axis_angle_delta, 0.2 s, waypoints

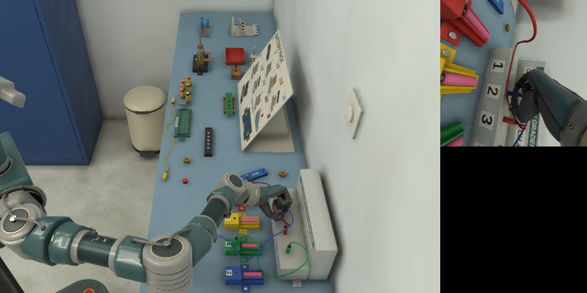R 681 -358 71, 30 -67 -68, 92 39 3, 0, tips 16 39 104, 18 60 108, 7 45 63, -10 43 56, -22 42 51. Base. Camera 107 -840 1040, 41 59 -69, 82 -57 1

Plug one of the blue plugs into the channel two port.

position: 0.3 0.2 0.0; rotation: -0.72 0.70 -0.03 1.2; gripper: 1.4; thumb: 0.2 -1.4 0.4; index: -0.1 0.8 -0.1; middle: 0.0 -0.2 1.0; ring: 0.0 -0.2 0.6; little: 0.1 -0.2 0.7
base: 0.0 0.0 0.0
